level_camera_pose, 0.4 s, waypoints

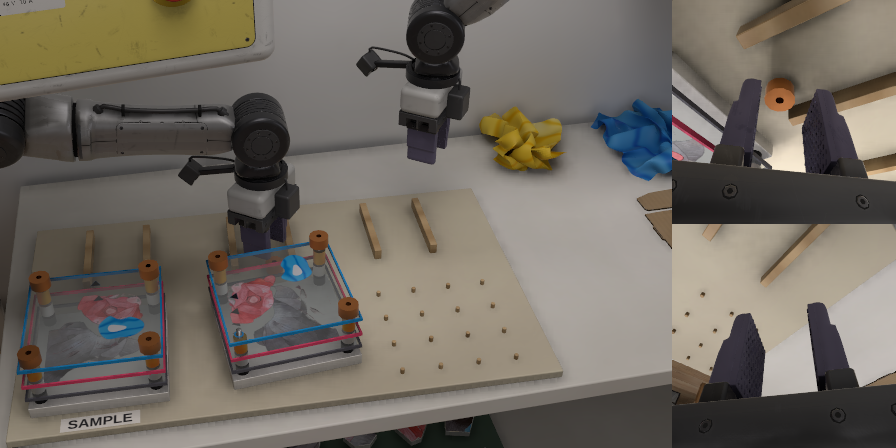R 123 663 1067, 0 100 0, 43 0 90, 34. L -98 769 995, 0 100 0, 43 0 90, 33. Base. Camera 1628, 0 60 80, 100 0 0
R531666517500600500543500590034 L475692499500600500543500590033 B500500500

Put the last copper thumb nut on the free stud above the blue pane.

L475698499500600500543500590033
